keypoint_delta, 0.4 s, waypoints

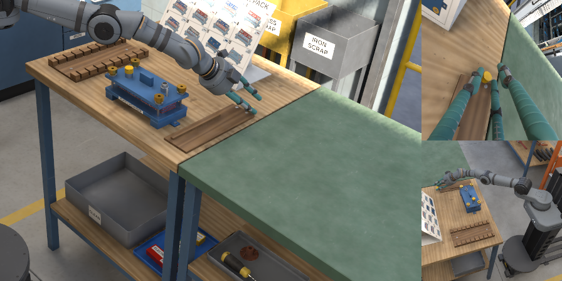R 220 923 1561, 70 66 27, 57 -75 34, 40. Base. Camera 1812, 6 57 82, 100 -10 0

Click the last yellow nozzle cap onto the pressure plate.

R499501500503496502497503498 B500500500
